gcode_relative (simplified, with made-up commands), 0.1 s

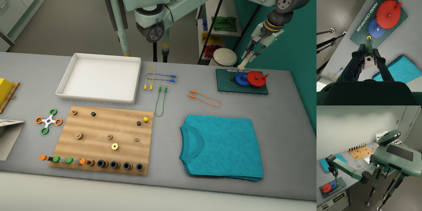R 531 395 206, 0 0 -100, 96 29 0, 20. Base. Camera 875 -183 720, -42 14 -90, 33 95 0

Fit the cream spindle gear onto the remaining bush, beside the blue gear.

G91 G1 X0.1 Y0.0 Z-12.7 A0.0 B0.0 C0.0 S0.0
